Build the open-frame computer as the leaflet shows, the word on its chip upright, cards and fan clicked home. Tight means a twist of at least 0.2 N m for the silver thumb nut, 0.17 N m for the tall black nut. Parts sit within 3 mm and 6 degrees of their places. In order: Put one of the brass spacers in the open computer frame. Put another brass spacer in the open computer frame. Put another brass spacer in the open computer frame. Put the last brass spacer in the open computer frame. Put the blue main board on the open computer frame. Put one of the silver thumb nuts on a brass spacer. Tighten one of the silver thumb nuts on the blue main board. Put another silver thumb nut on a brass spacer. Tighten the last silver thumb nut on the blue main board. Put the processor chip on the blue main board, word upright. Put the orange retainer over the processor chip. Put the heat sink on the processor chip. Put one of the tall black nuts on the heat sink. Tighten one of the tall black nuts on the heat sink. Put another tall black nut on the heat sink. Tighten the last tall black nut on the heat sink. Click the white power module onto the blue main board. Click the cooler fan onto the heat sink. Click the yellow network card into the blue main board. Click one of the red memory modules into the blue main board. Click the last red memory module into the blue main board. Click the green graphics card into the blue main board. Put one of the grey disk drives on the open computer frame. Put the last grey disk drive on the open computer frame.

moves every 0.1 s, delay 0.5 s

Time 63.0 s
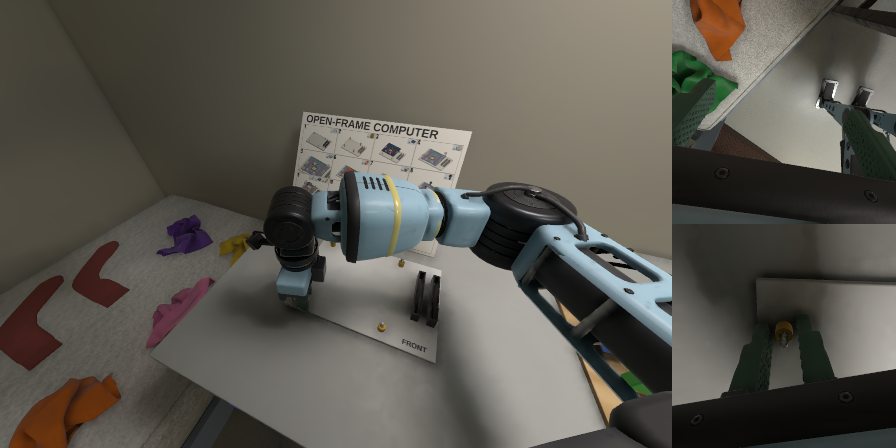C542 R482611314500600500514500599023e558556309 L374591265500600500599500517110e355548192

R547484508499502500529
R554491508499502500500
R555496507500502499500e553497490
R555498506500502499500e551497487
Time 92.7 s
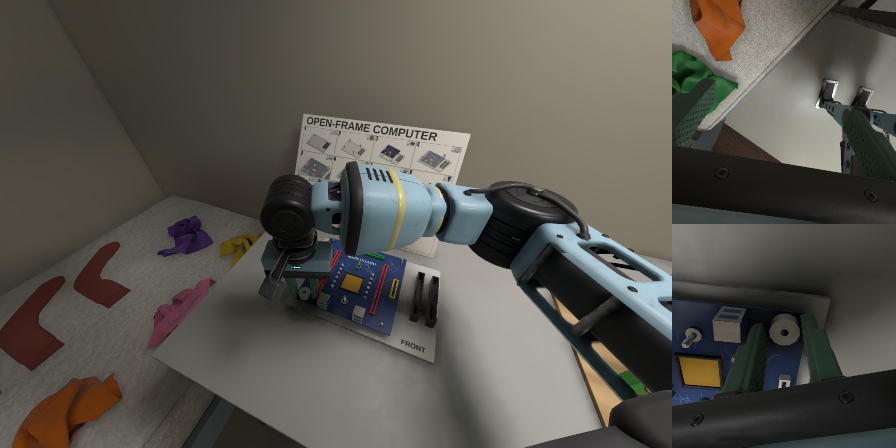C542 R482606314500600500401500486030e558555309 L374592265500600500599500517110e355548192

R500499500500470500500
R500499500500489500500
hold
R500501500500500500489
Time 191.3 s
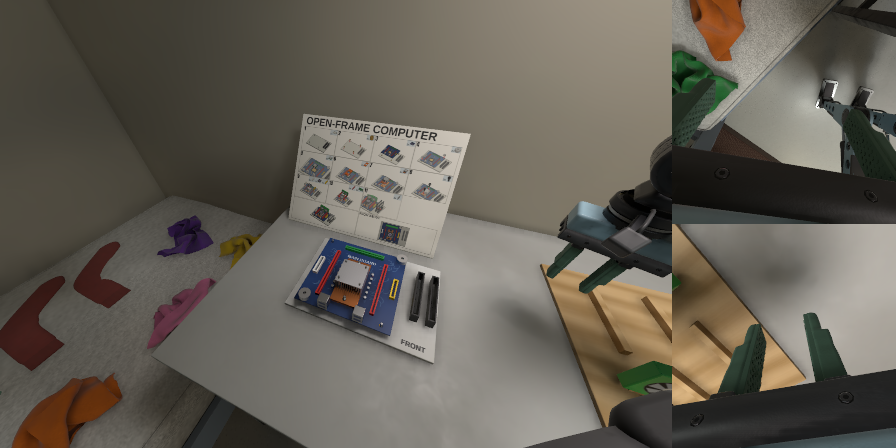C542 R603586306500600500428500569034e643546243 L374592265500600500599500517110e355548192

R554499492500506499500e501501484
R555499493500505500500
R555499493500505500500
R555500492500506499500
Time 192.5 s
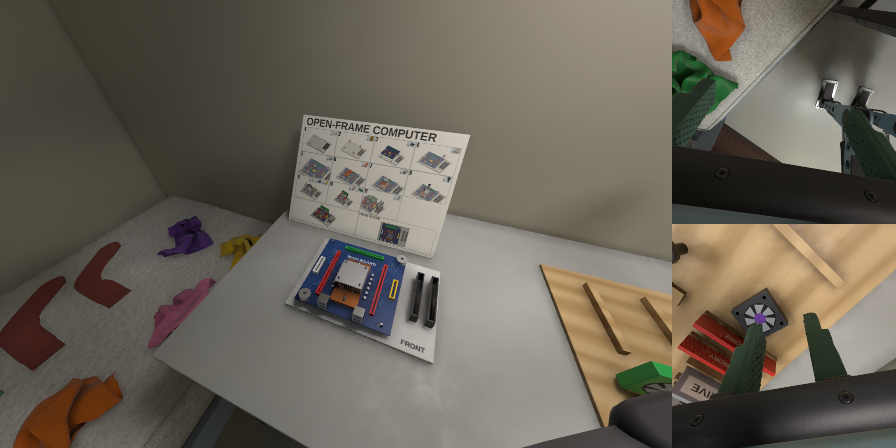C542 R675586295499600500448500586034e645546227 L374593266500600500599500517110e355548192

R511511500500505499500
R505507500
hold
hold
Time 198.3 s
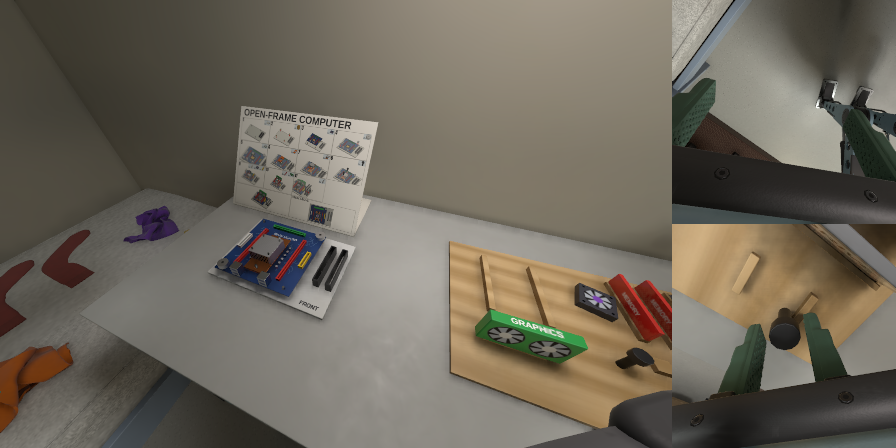C542 R696605292500600500457500590028e645547235 L374592265500600500599500517110e355548192

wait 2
R500492500
R499482500500499500500
R495470500500495500500
R488463500500491500500
R474464501500488500500
R460470501500487501500
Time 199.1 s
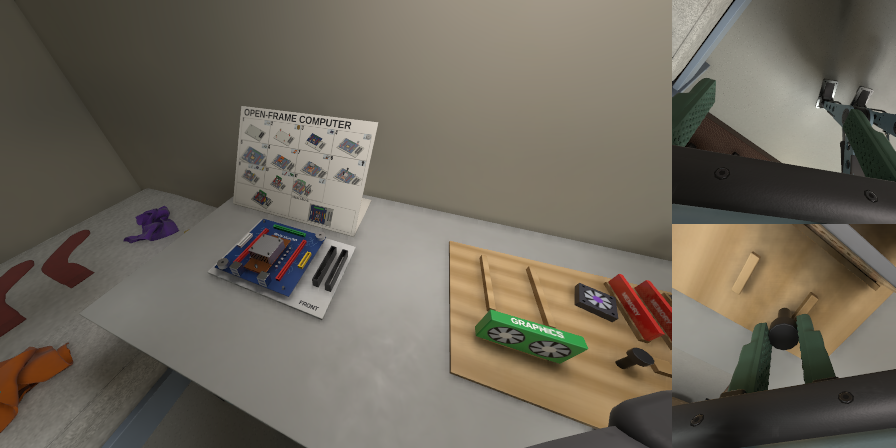C542 R696604292500600500456500590023e645547235 L374592265500600500599500517110e355548192

R451479502500486501500e501501479
R447488502500486501500e500503480
R445493503500487501500e500502485
R444495502499487501500
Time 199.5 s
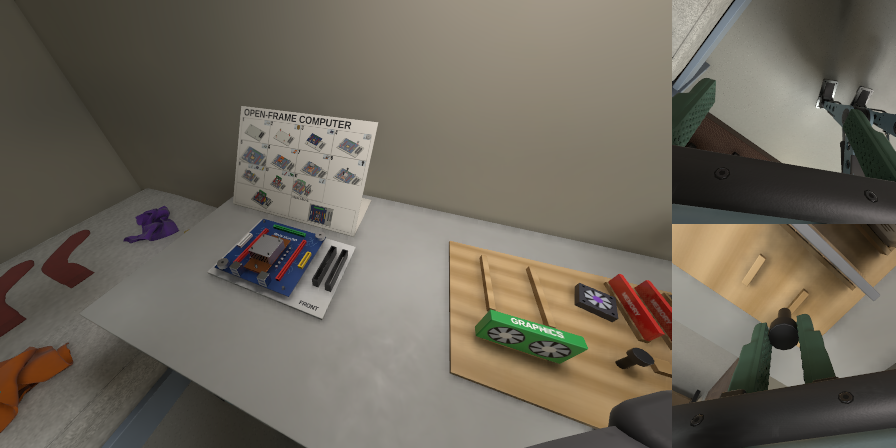C542 R690589292501600500446500584023e645545231 L374592265500600500599500517110e355548192

R443495502499486501500
R443495502500486501500
R443495503500487501500
R444496503500487501500e500502510
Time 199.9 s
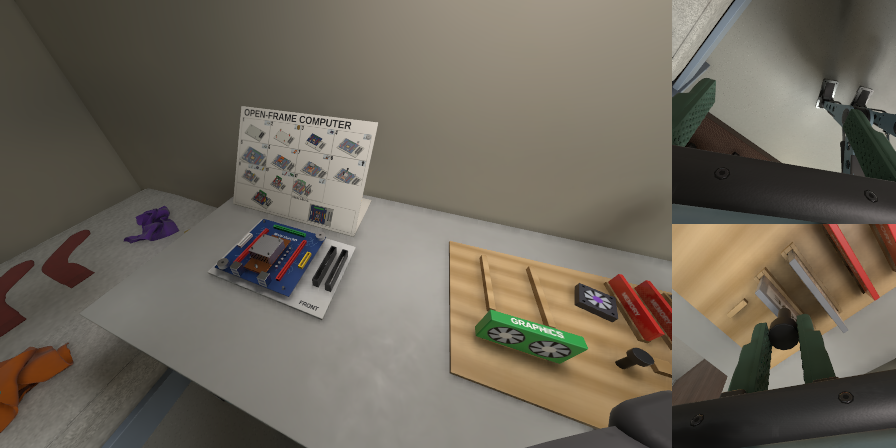C542 R668583293501600501430500571023e645546222 L374592265500600500599500517110e355548192

R443496504499486501500e501504513
R442496504500486501500e500502520
R443496504500486501500
R443496504499487501500
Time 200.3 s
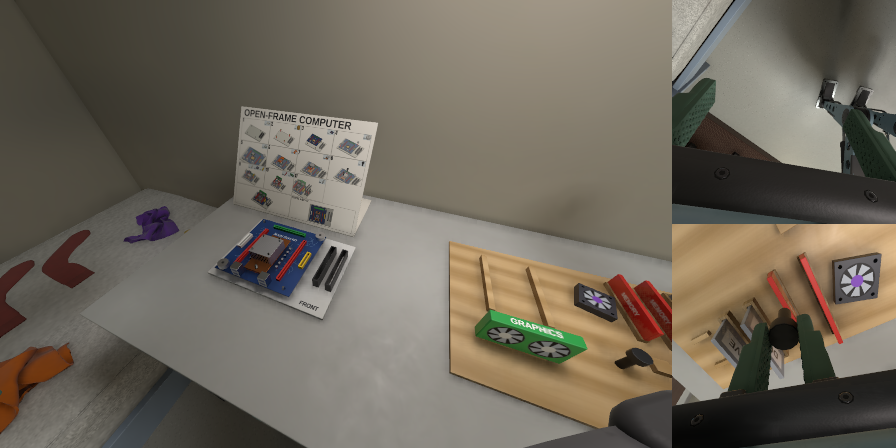C542 R643580294501600500417501556023e645545220 L374592265500600500599500517110e355548192

R443496504499487501500
R444496504500486501500
R444496504500486501500
R444497505500487501500
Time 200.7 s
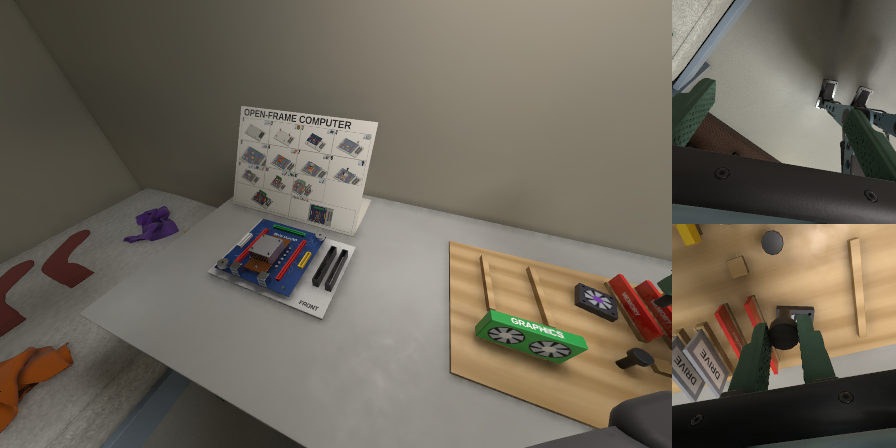C542 R619578296501600501407501537023e645546227 L374592265500600500599500517110e355548192

R444497505500487501500
R444497505499486500500e480498553
R444497505500486500500e474495553
R444497506500487501500e470496551
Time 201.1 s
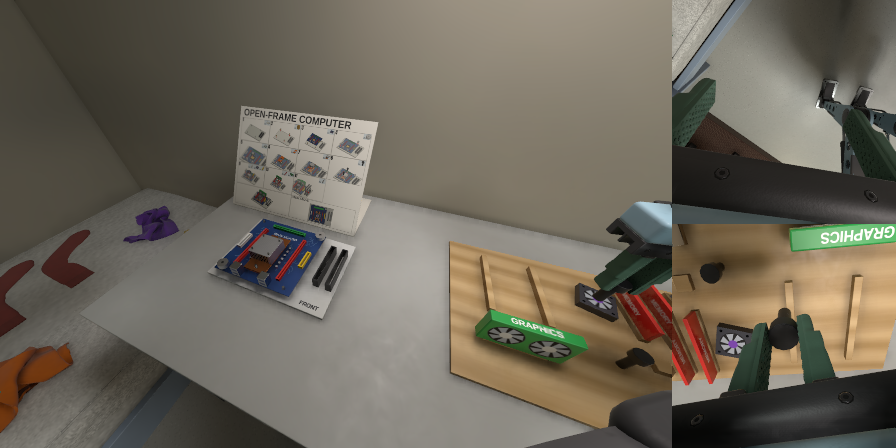C542 R594576298501600500402501517023e643546244 L374592265500600500599500517110e355548192

R445497506500487501500e464497550
R445497506500487500500e461495547
R444497506500487500500e458486542
R445498507500487500500e456484537
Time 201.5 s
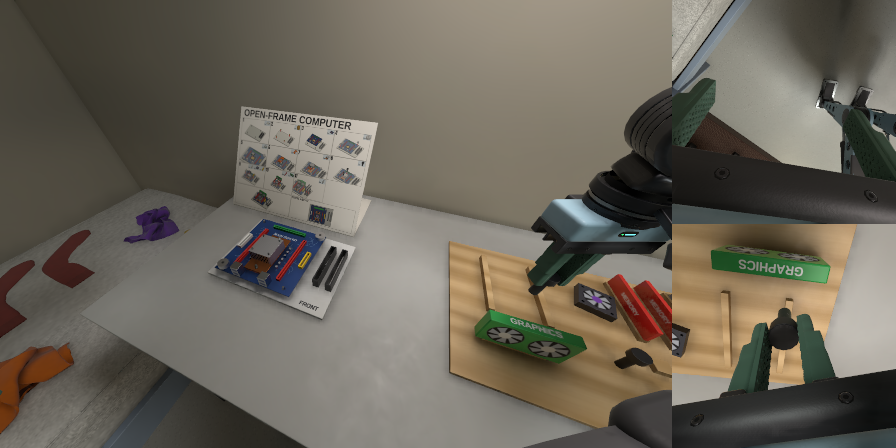C542 R570576300501600500400501497023e634546267 L374593266500600500599500517110e355548192

R445498508500486501500e455481530
R445498509500486501500e453484527
R446498510501487501500e449491525
R446499510500487501500e449495521
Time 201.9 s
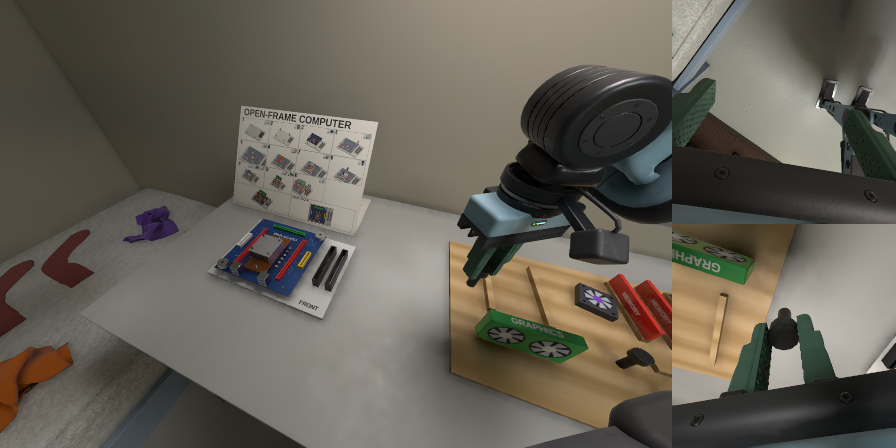C542 R546574303501600500403501477023e617542288 L374592265500600500599500517110e355548192

R446500511500487501500
R447501512500487500500
R451505512501486500500
R457514512501486501500
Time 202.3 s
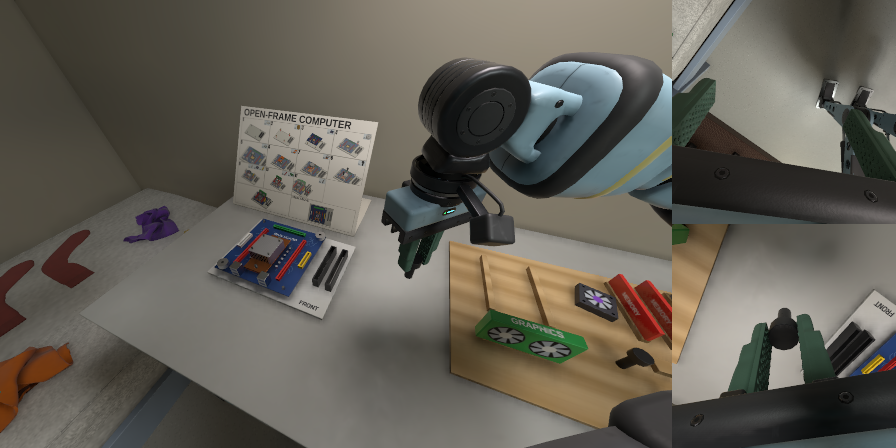C542 R522573307501600500409500458023e595536301 L374592265500600500599500517110e355548192

R469519510500487501500e472507503
R479522507500487501500
R489520505501487501500
R496517503500488500500
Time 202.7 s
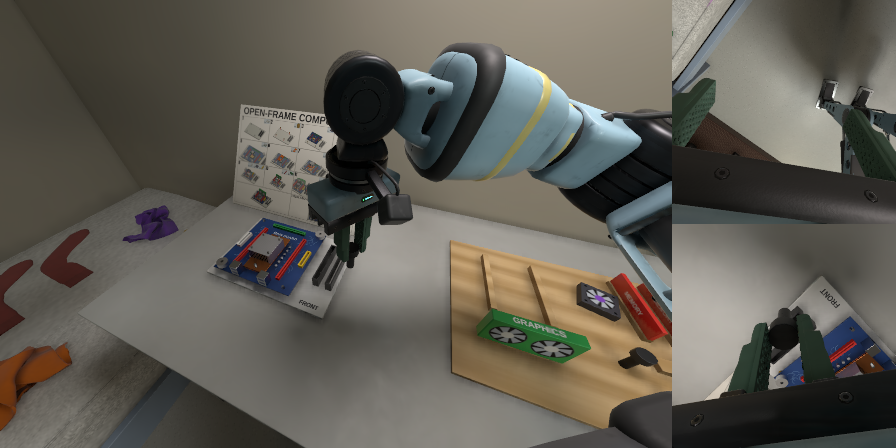C542 R499573312501600500420501440023e573534307 L374591265500600500599500517110e355548192

R499508501500493500500
hold
hold
hold
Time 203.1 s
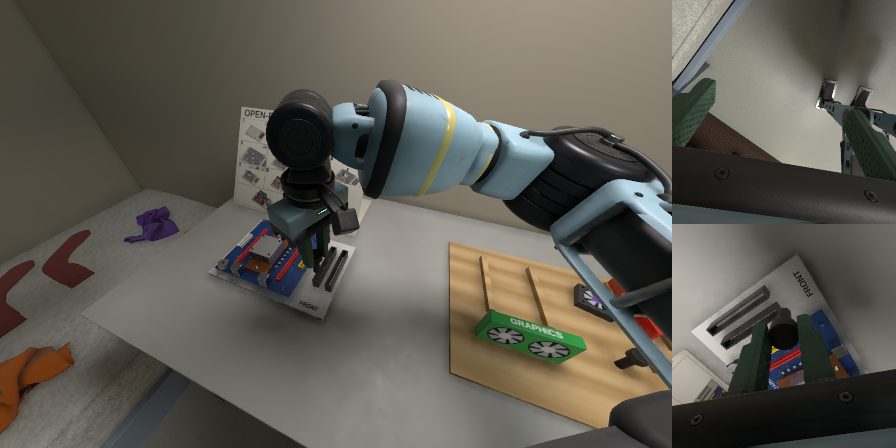C542 R489583316500600500434500425023e563539309 L374593265500600500599500517110e355548192

B502504500
B506510500
B511518500
B515524500
B518529500
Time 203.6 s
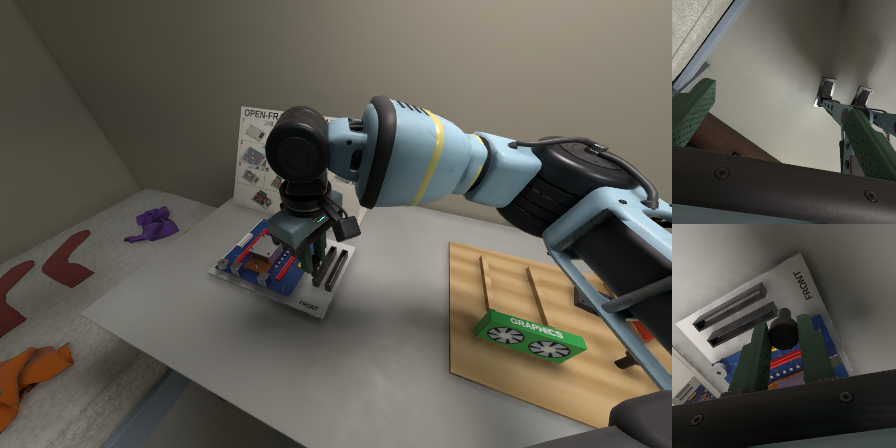C542 R488585316500600500438500421023e563541309 L374592265500600500599500517110e355548192

B520532500
B520533500
B520532500
B519530500
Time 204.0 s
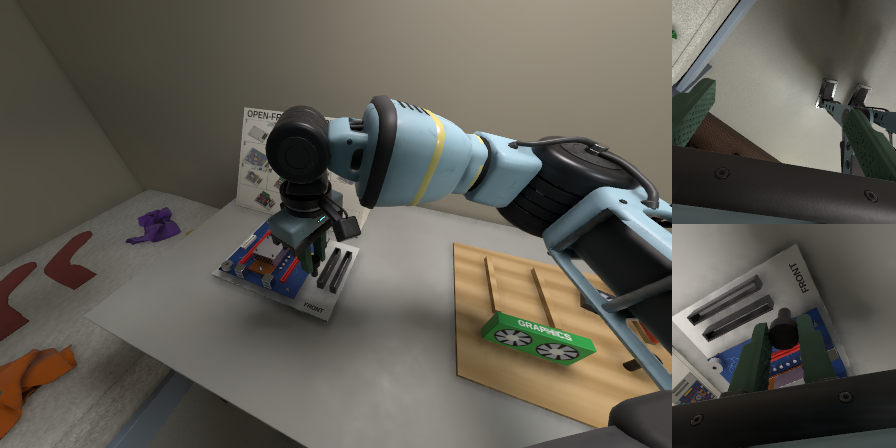C542 R488585316500600500438500421023e561541310 L374592265500600500599500517110e353548192

B517527500
B514523500
B510517500
B505509500
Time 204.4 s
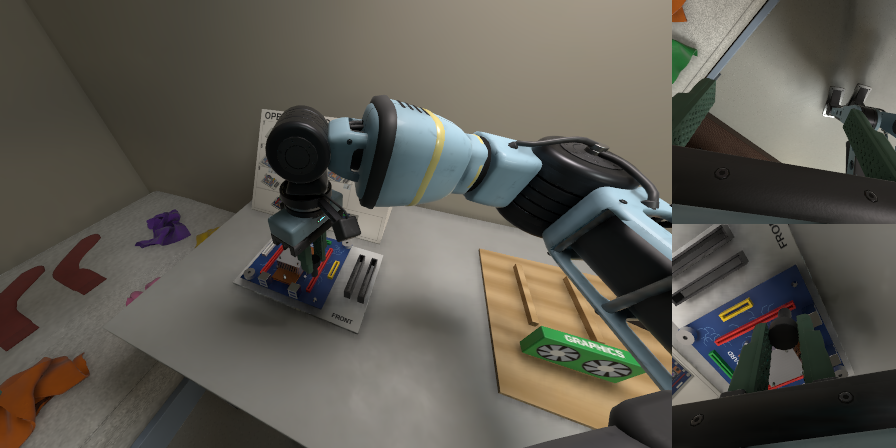C542 R488585316500600500438500421023e561541309 L374592265500600500599500517110e353548192

hold
hold
hold
hold
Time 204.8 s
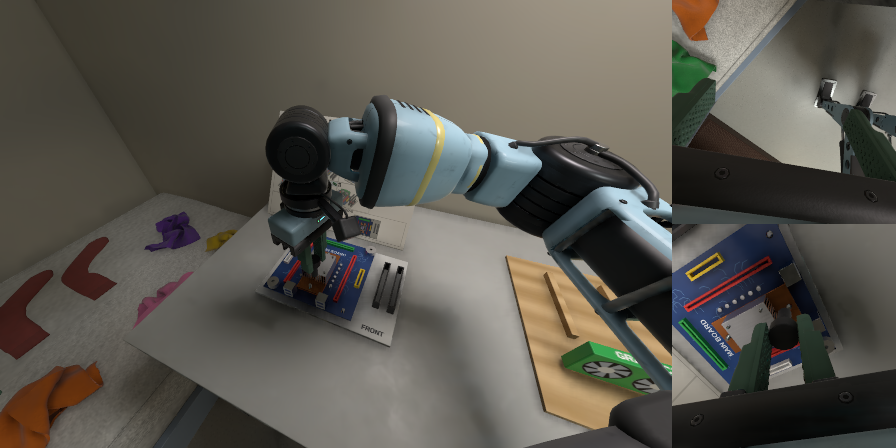C542 R488585316500600500438500421023e563541309 L374592265500600500599500517110e354548192

hold
hold
hold
R500505500
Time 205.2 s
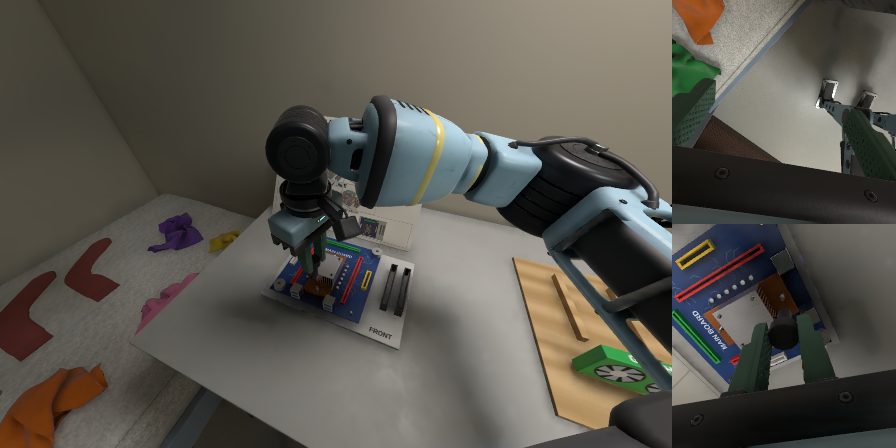C542 R488585316500600500438500421023e563541309 L374592265500600500599500517110e354548192

R500511501
R500514501
R500514500
R500511500
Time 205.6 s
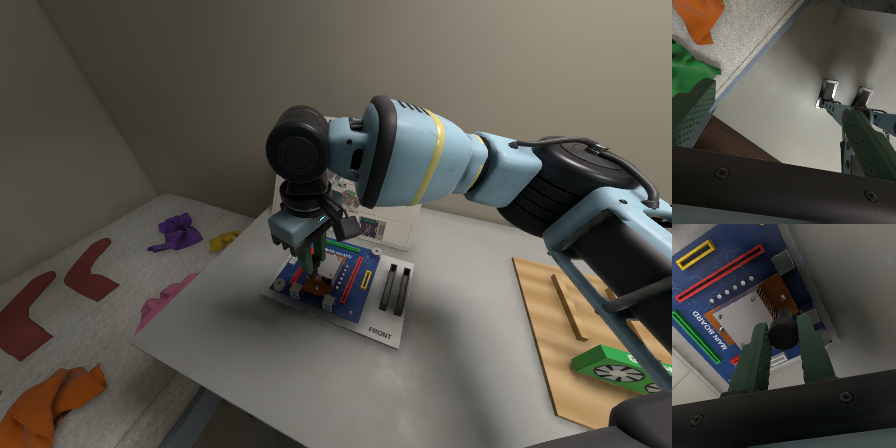C542 R488585316500600500438500421023e563541309 L374592265500600500599500517110e355548192

R500508500
R500505500
R500503500
hold
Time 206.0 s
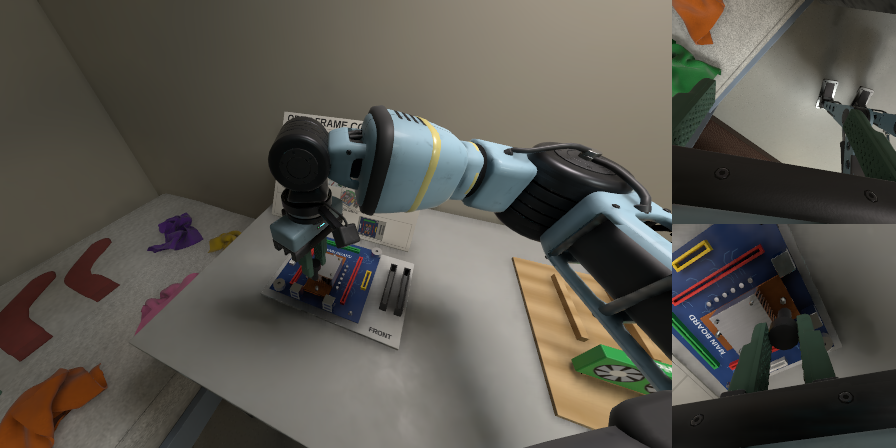C542 R488590316500600500438500421023e563544309 L374592265500600500599500517110e355548192

hold
hold
R501502501
R501504502
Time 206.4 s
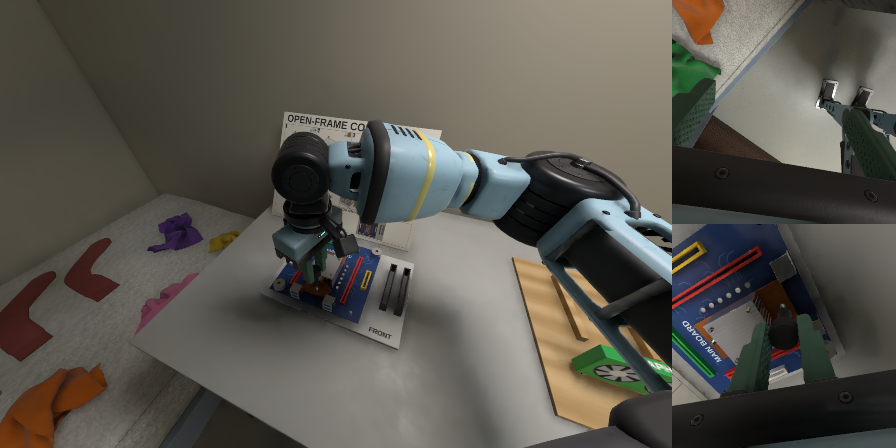C542 R488593316500600500438500421023e564545309 L374592265500600500599500517110e355548192

R500505501
R500504501
R500504500
R500505500
R500505500
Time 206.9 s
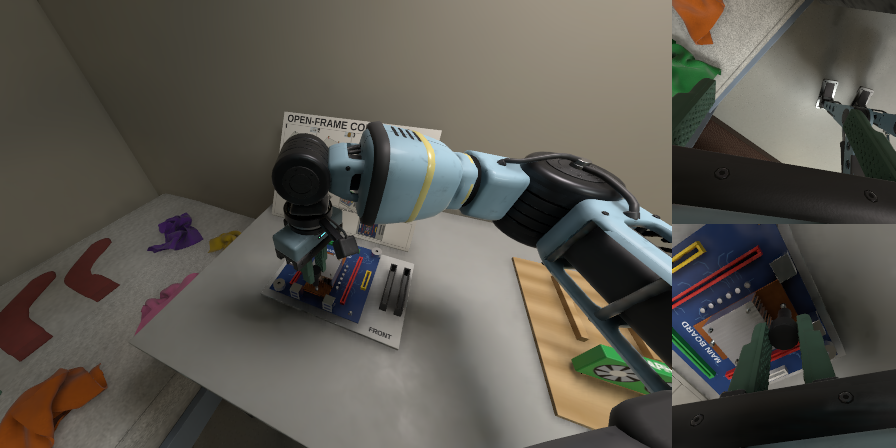C542 R488594317500600500438500421023e564546309 L374592265500600500599500517110e355548192

R500505500
R500504500
R500503500
hold
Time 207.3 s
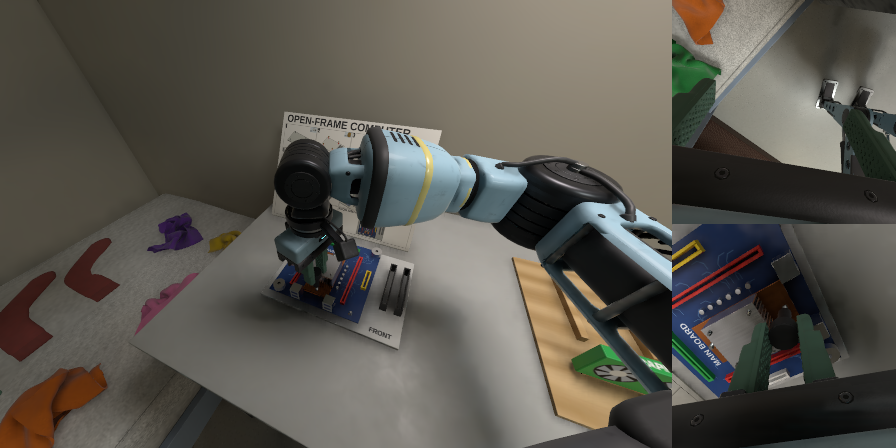C542 R488595317500600500438500421023e564547309 L374592265500600500599500517110e355548192

R500501501
hold
hold
R500501501500522500500
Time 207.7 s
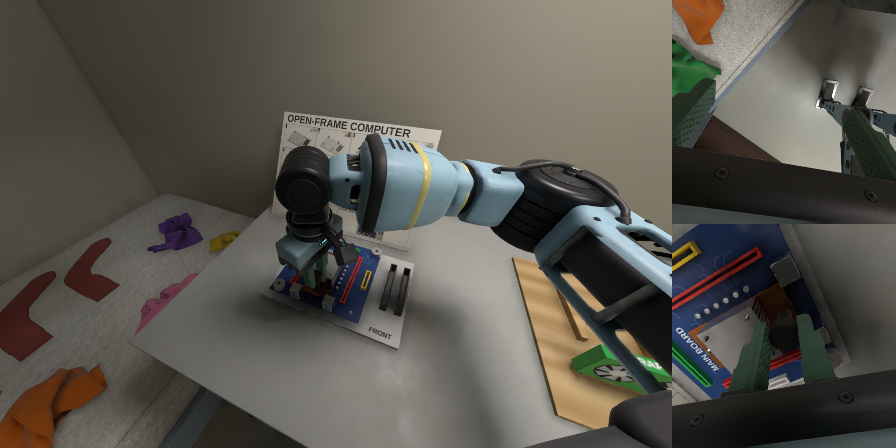C542 R488597317500600500438500421023e564548309 L374592265500600500599500517110e355548192

R500501501500545500500e501498500
R501501501501553500500
R501501501501554500500
R501501501500554500500e500499500
R501501501500554499500
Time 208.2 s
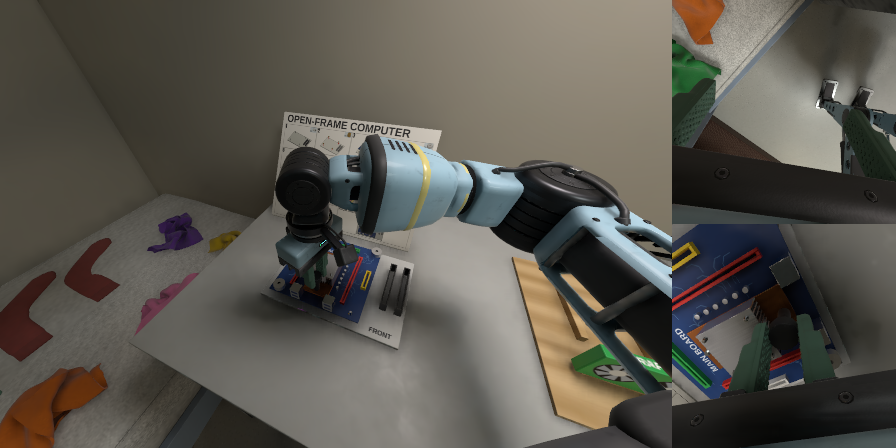C542 R488598317500600500429500430023e564548309 L374592265500600500599500517110e355548192

R501501501500554499500
R501501501500554499500e500499500
R501501500500554499500
R501501500500555499500
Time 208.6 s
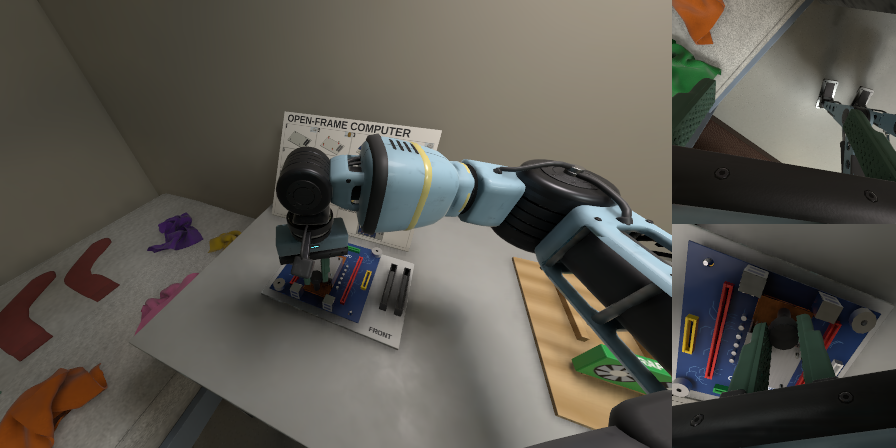C542 R488597317500600500400500501023e564548309 L374592265500600500599500517110e355548192

R501501500500554499500e500498500
R501501500500553499500
R501501500500553499500
R501501500500553499500e499498500
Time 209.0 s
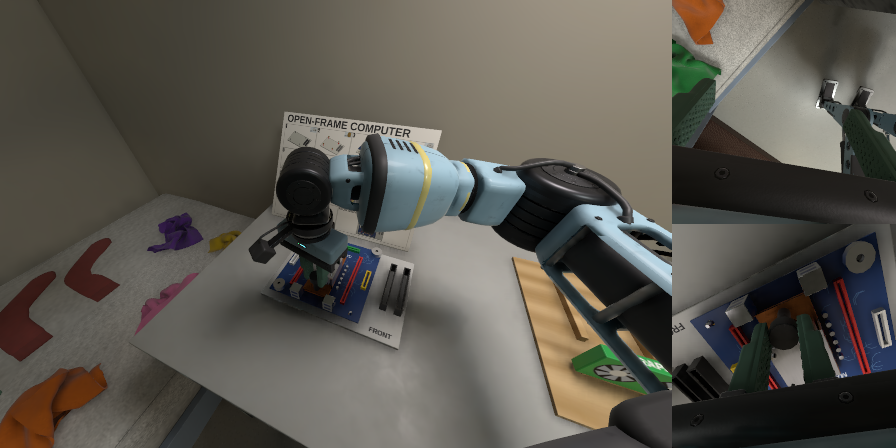C542 R488597317500600500432500573023e564547309 L374592265500600500599500517110e355548192

R501501500500553500500
R501501500500554500500
R501501500500553499500e499499500
R501501500500553499500
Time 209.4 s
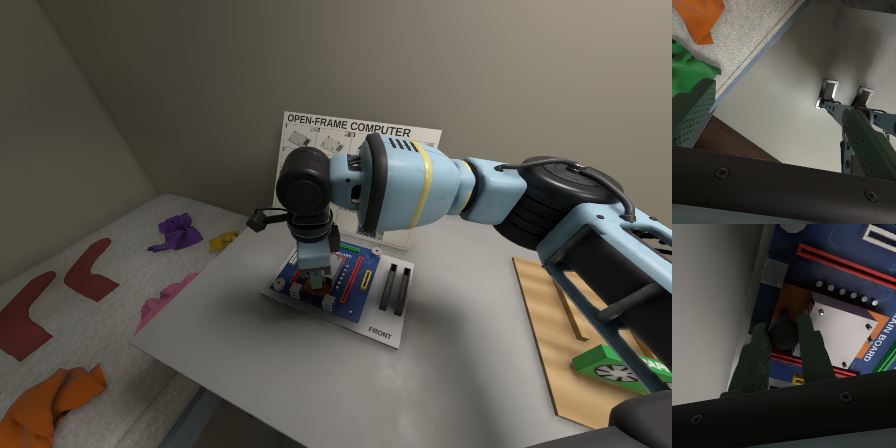C542 R488597317500600500506500600023e564547309 L374592265500600500599500517110e355548192

R500501500500553500500
R500501500500554500500e500498500
R500501500500554500500
R500501500500553500500
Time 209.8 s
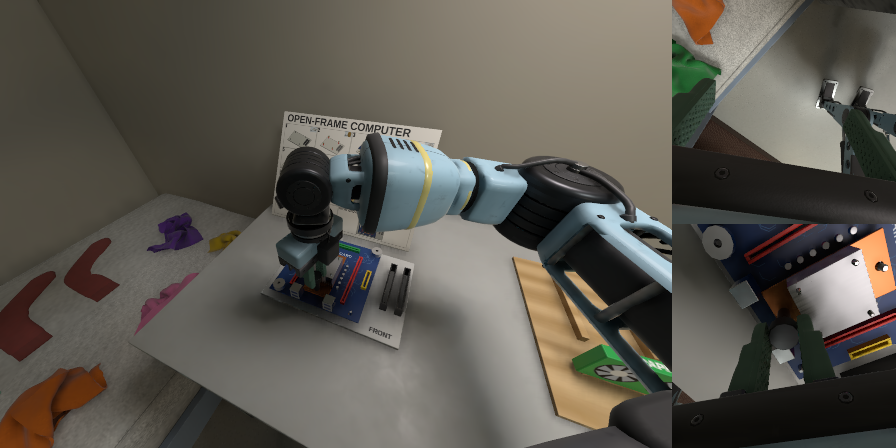C542 R488597317500600500576500565023e564546309 L374592265500600500599500517110e355548192

R500501500500553500500e499498500
R500501500500553500500
R500501500500553500500
R500501500500550500500e499499500
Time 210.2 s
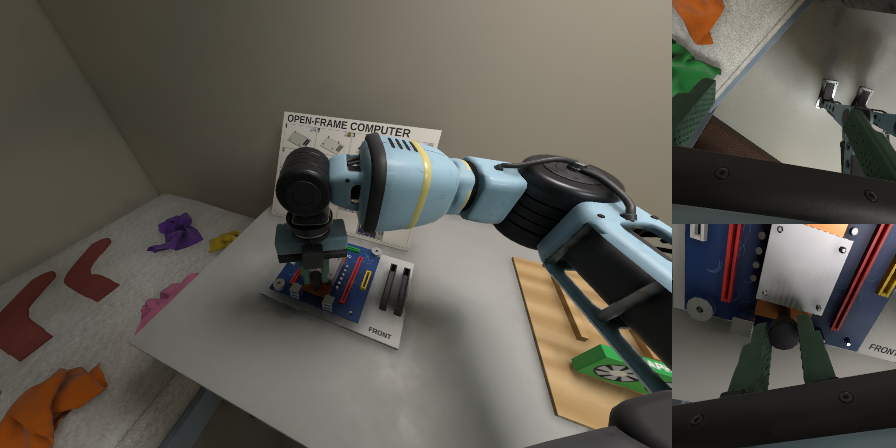C542 R488598317500600500600500491023e564546309 L374592265500600500599500517110e355548192

R500501500500531500500
R500501500500511500500
hold
hold
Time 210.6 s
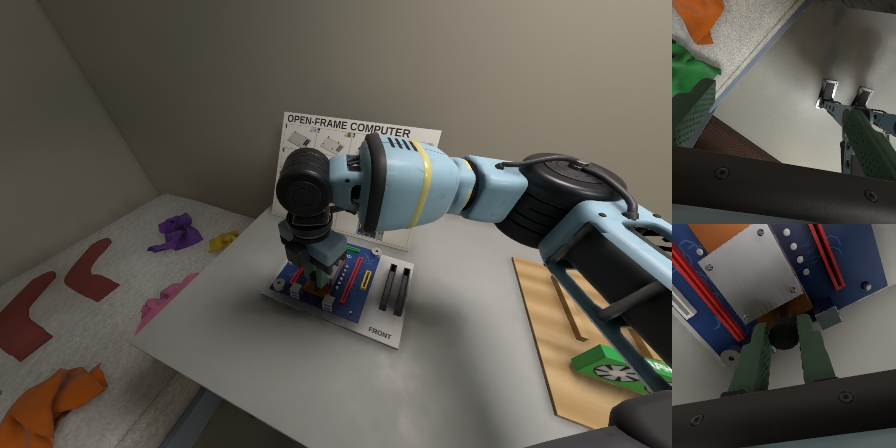C542 R488598317500600500563500422023e564546309 L374592265500600500599500517110e355548192

R500501500500500500510
R500501500500500500507
hold
hold
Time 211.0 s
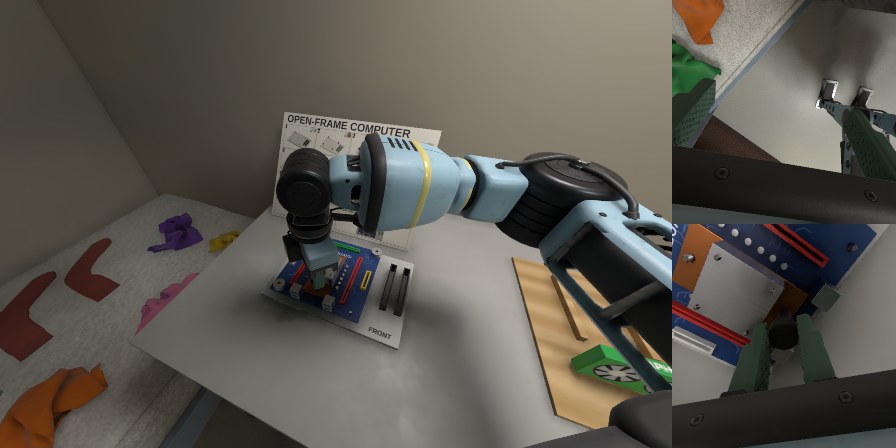C542 R488598317500600500539500408023e564546309 L374592265500600500599500517110e355548192

R500500500500496500500
R500500500500478500500
R500500500500459500500
R500500500500450500500e500499500
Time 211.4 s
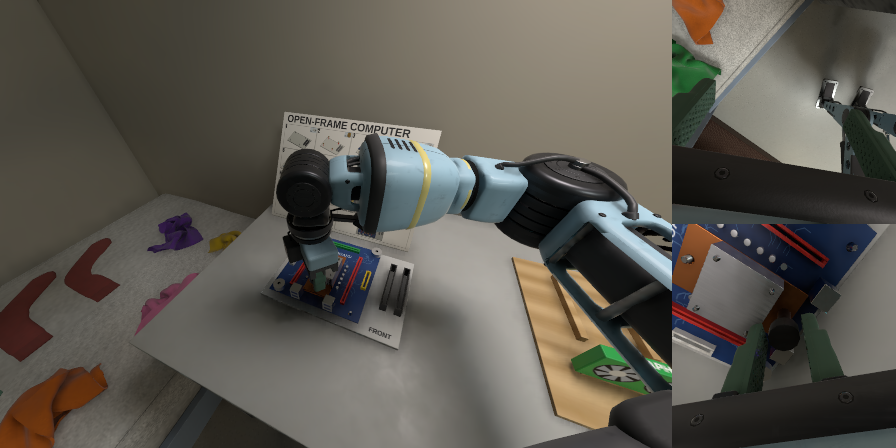C542 R488598317500600500538500408030e564546309 L374592265500600500599500517110e355548192

R500500500500448500500
R500499500500448500500
R500500500500448500500
R500500500500448500500e499499500
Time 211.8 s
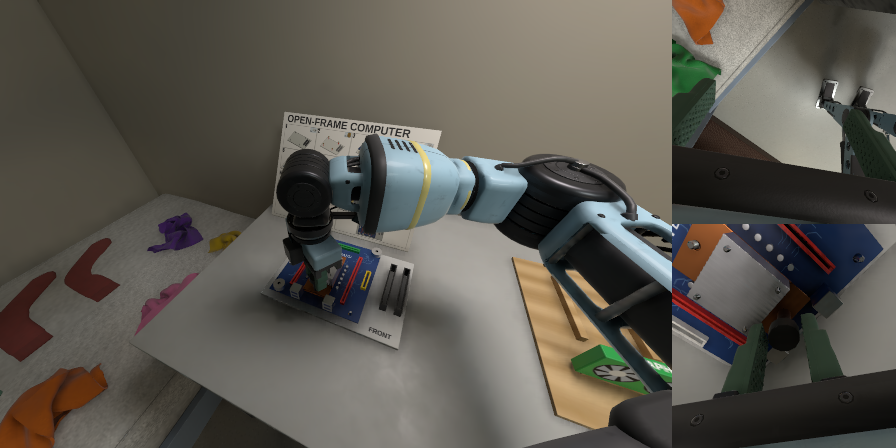C542 R488598317500600500565500424030e564546309 L374592265500600500599500517110e355548192

R500500500500448500500
R500500500500448500500
R500500500500448500500
R500500500500448500500e500499500
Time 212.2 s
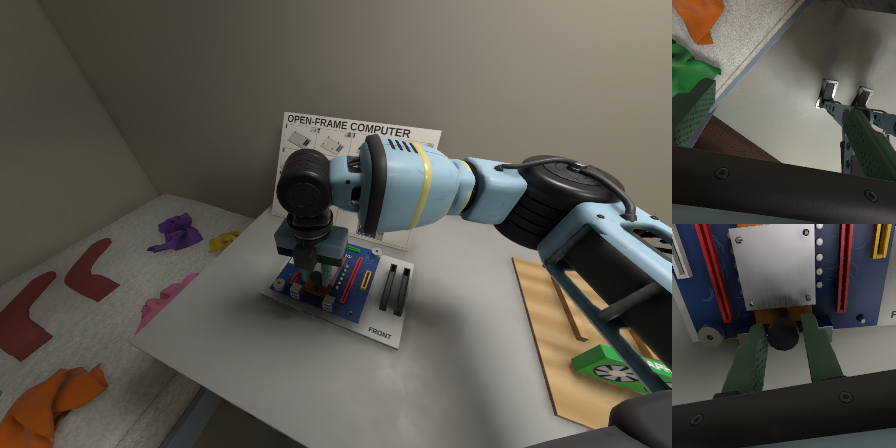C542 R488598317500600500600500493030e564547309 L374592265500600500599500517110e355548192

R500500500500448499500
R500500500500448499500
R500500500500448500500e500500500
R500500500500448500500
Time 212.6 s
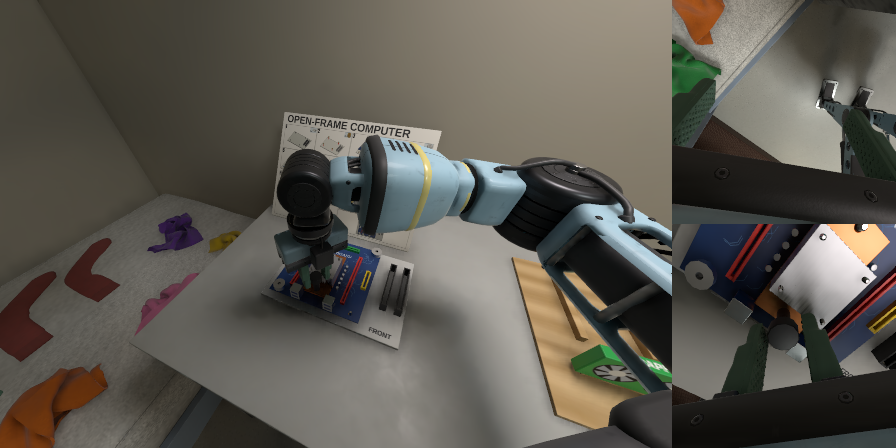C542 R488598317500600500576500565030e564548309 L374593265500600500599500517110e355548192

R500500500500448500500
R500500500499448500500e500500500
R500500500499448500500
R500500500500448500500
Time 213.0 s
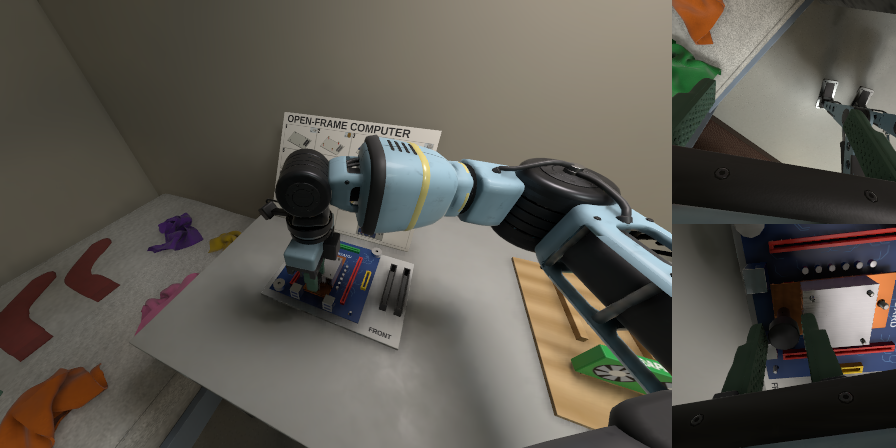C542 R488598317500600500508500600030e564547309 L374592265500600500599500517110e355548192

R500500500500448500500
R500500500500448500500e500498500
R500500500500449500500
R500500500500448501500
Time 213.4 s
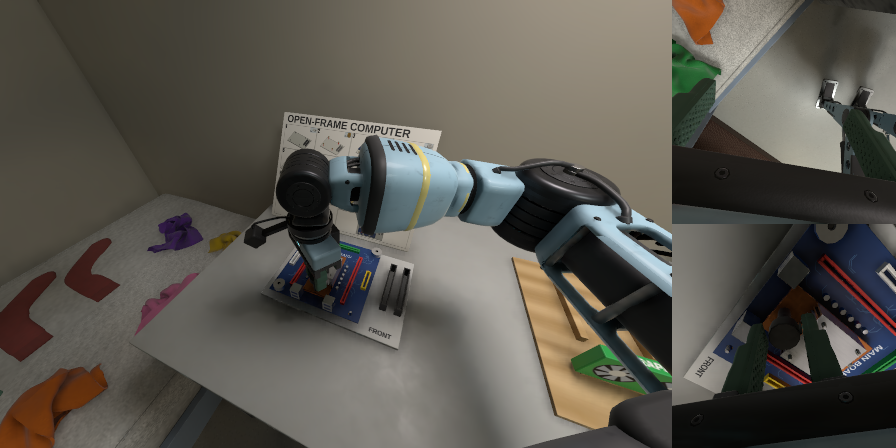C542 R489598317500600500435500576030e564547309 L374592265500600500599500517110e355548192

R500500500500448501500
R500500501500448500500e500498500
R500500500500448500500
R500500500500448500500
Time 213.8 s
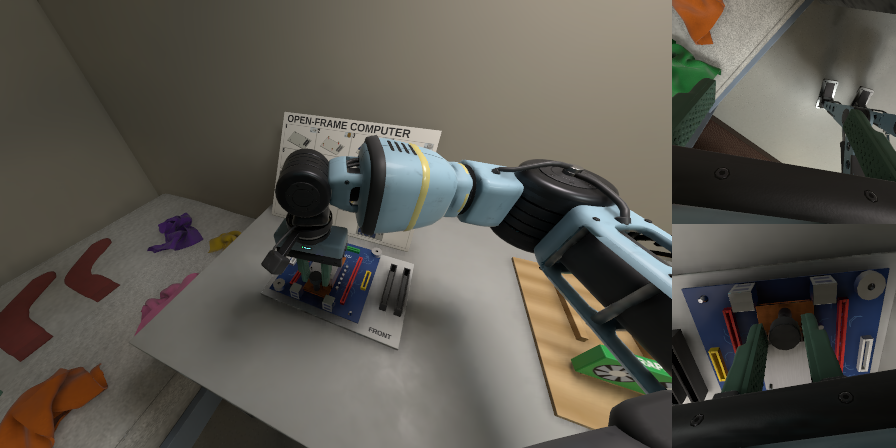C542 R489598317501600500400501508030e564548309 L374592265500600500599500517110e355548192

R500500500500452500500
R500500500500470500500
R500500500500489500500
hold
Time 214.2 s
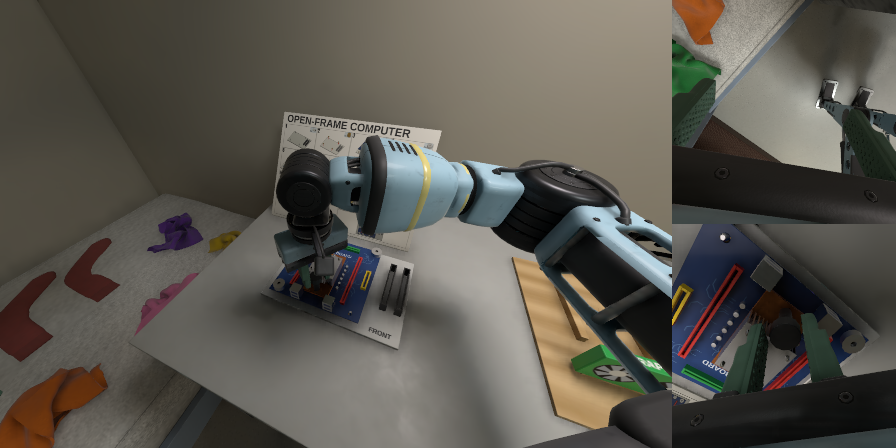C542 R488598317500600500424500435030e564548309 L374592265500600500599500517110e355548192

R500500500500500500489
hold
hold
hold
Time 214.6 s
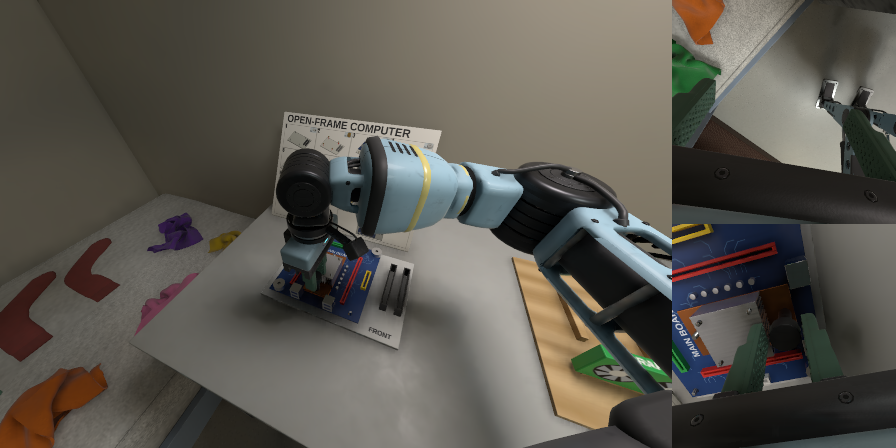C542 R489598317500600500461501408030e564549309 L374592265500600500599500517110e355548192

R500500500500504500500e500496500
R500500500500522500495e500496500
R500500500500541500500
R500500501500550500500
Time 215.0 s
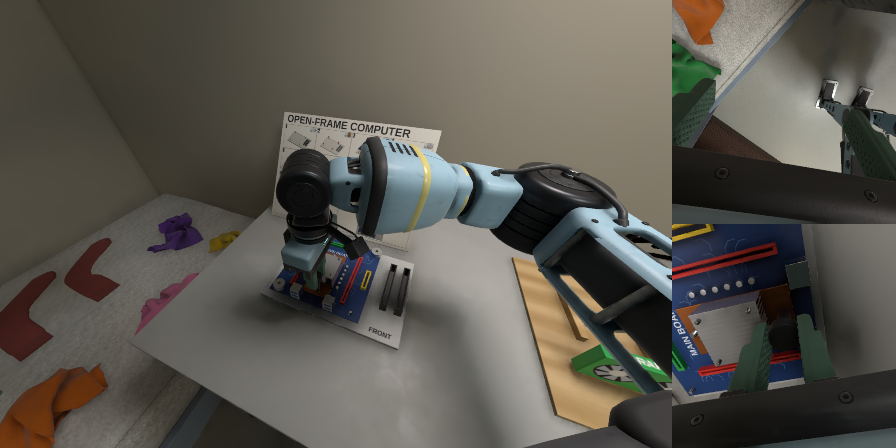C542 R489598317500600500461500408024e564549309 L374592265500600500599500517110e355548192

R500500501500552500500e500498500
R500500501500552500500
R500500501500552500500
R500500501500552500500
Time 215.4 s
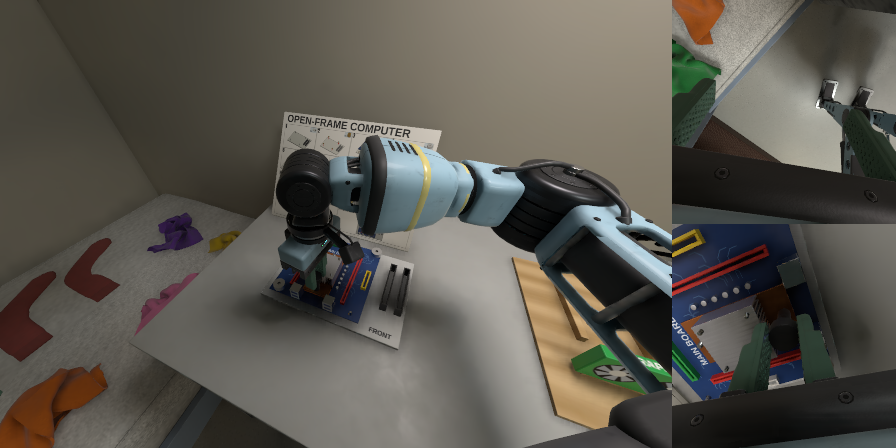C542 R488598317500600500434500425023e564548309 L374592265500600500599500517110e355548192

R500500501500552500500e500497500
R501500501500552500500
R501500501500552499500
R501500501500552499500
